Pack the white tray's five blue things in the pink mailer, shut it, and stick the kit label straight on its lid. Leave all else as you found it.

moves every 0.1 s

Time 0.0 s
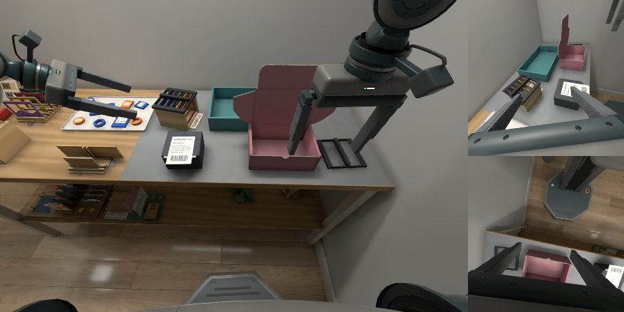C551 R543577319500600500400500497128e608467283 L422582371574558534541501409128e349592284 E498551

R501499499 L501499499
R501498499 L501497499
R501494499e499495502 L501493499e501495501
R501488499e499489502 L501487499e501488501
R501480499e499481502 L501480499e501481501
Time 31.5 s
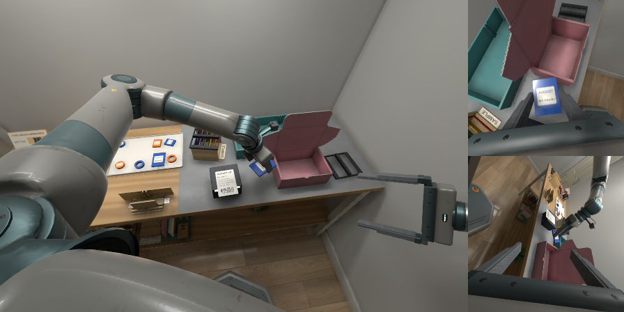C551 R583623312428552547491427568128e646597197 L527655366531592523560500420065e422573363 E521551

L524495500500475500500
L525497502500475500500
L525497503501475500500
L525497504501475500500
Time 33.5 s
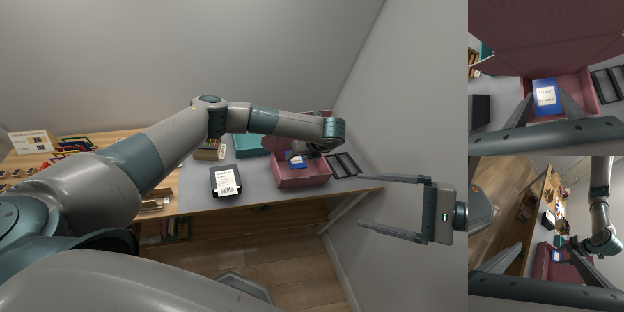C551 R583623312428552547491427568128e645597197 L559654373495592538599500513065e478583354 E521551

L499514502
L499528505501499500500
L499543507
L499548509
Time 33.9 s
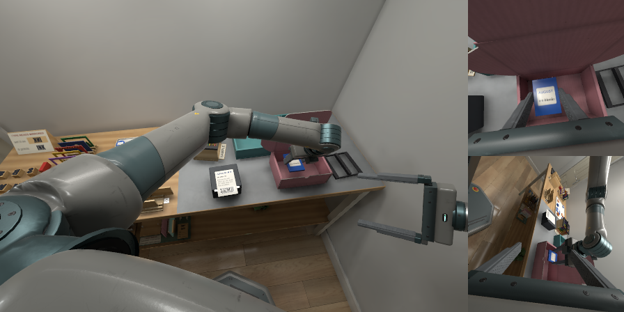C551 R583623312428552547491427568128e645597197 L559663374494592539599501514065e478586352 E521551

L498547508500500499500
L497542508
L497534506
L498526505
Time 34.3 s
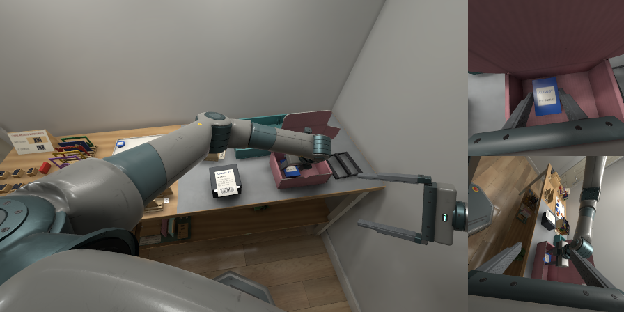C551 R583623312428552547491427568128e645597197 L559676377494592538599500514065e479593349 E521551

L498516503
L499508501500500500510
hold
hold
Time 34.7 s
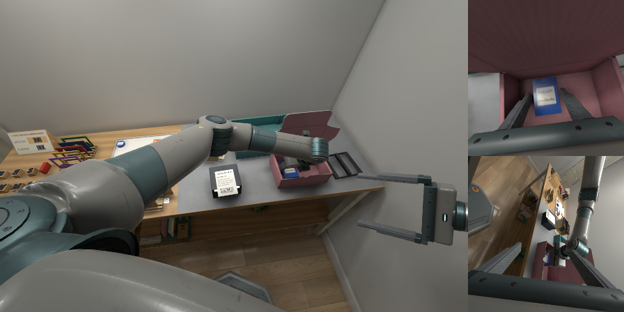C551 R583623312428552547491427568128e645597197 L559679378494592538599500514075e480595348 E521551

hold
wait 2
L499482496
L499465493
L499445489
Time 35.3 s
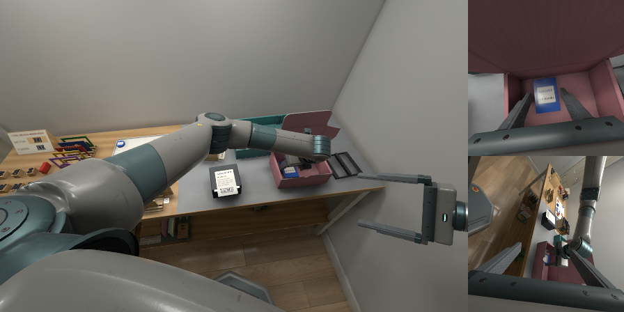C551 R583623312428552547491427568128e645597197 L559674376495592539599500513075e479594349 E521551

L496434486500498500516
L491428485500495500500e495465516
L485426484500491500500
L476428484500488500500
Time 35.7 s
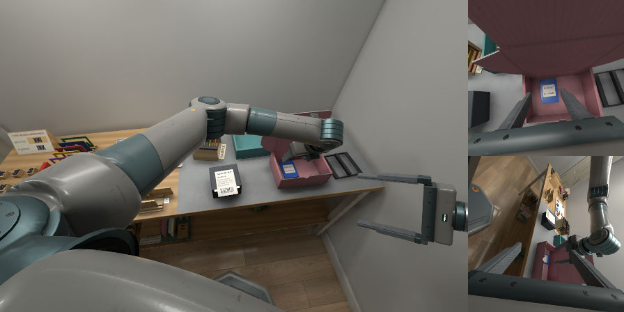C551 R583623312428552547491427568128e645597197 L556652372493592539598499519075e477584354 E521551

L465431484500485500500e485455519
L452439488500483500500e476446522
L441449492500482501500e467433524
L431464498499481501500e459438521
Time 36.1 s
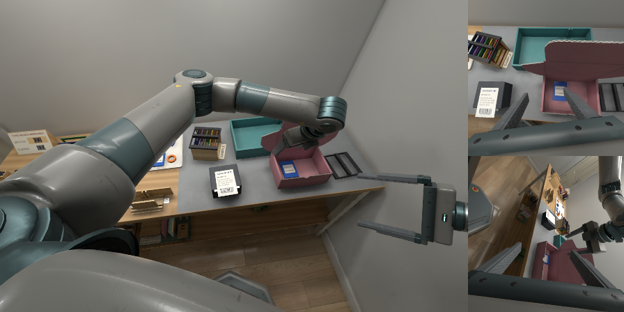C551 R583623312428552547491427568128e645597197 L543634369487592538594499535091e470569361 E521551

L424477502499480501500e451453517
L420490506499478501500e443474513
L418500509499478501500
L419508512499477501500
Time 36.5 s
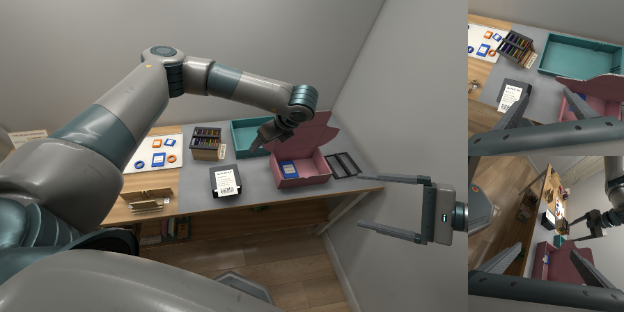C551 R583624312428552547491427568128e645597197 L519631371479592533584499555091e453558366 E521551

L421513514499477500500
L422516515499476500500
L422519515500476500500
L423519514500477501500e440510493
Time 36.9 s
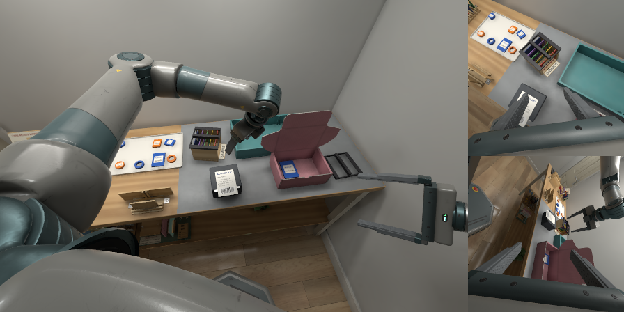C551 R583623312428552547491427568128e646597197 L495636376472592526567499574091e433561366 E521551

L423519514500477501500e442506491
L423519514500477501500
L424519514500477500500
L424519514500477500500
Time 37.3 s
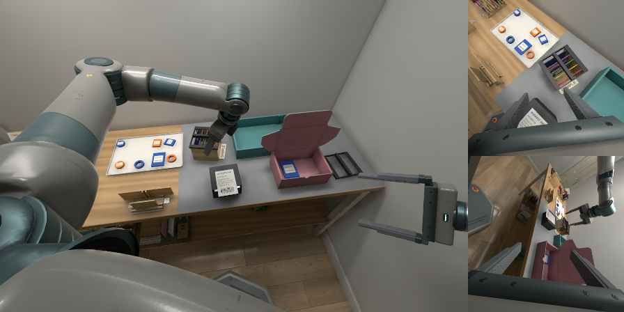C551 R583623312428552547491427568128e646597197 L472641381466592518547500588091e414563363 E521551

L423519514500477500500
L423519514500478500500
L424518514500478500500e451503478
L425518513500479500500e455500478
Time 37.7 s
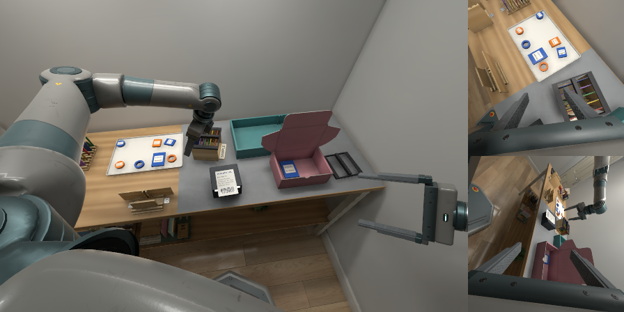C551 R584623312428552547491427568128e646597197 L449648386463592509524500597091e397565356 E521551

L425518513500480500500e458502477
L425518513500481501500e460505476
L425518513501482501500
L425517513501483501500
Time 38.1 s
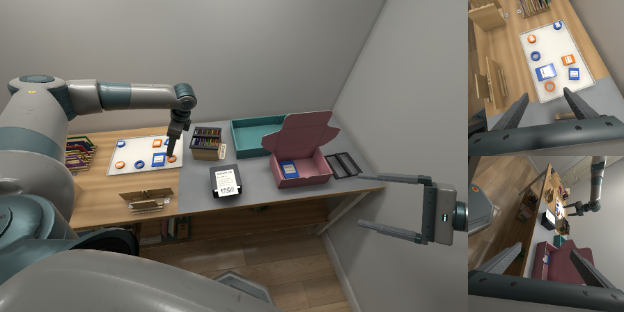C551 R584623312428552547491427568128e646597197 L426654390461592501504500600091e383566349 E521551

L428517512501485500500
L440522509500487500500
L456527505500490500500
L474523502
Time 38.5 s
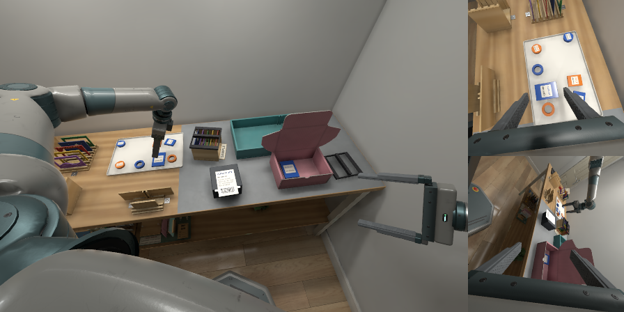C551 R584623312429552547491427568128e646597197 L408661393461592495490501599091e376567343 E521551

L487514501501497500500
hold
L499500499
hold
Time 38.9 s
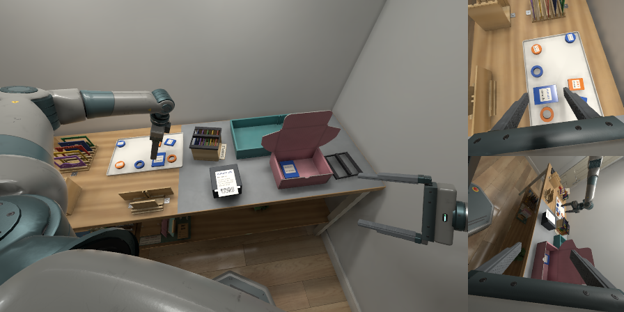C551 R584623312429552547491427568128e646597197 L406664394462592495488500599091e375569342 E521551

hold
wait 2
L501499499
hold
L501499499
